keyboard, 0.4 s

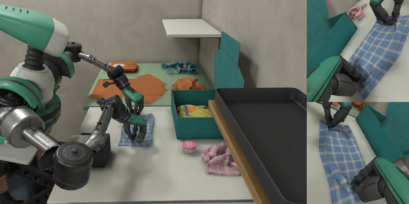R -79 602 1021, 2 100 2, 74 -3 68, 0, tips 16 39 123, 22 49 125, 3 47 125, -12 47 121, -28 49 110. L -93 601 1238, 3 100 -2, -86 4 51, 0, tips 14 -42 124, 22 -50 126, 3 -46 125, -13 -47 122, -28 -49 110. Base. Camera 1418, 0 40 92, 100 0 0

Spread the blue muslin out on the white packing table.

R> a1 s1 thumb -1 -4 3 index 1 5 2 middle 0 3 1 ring 0 2 1 little -1 2 1 L> a2 w1 thumb -1 6 5 index 1 -4 3 middle 0 -3 1 ring 0 -3 1 little -1 -3 0
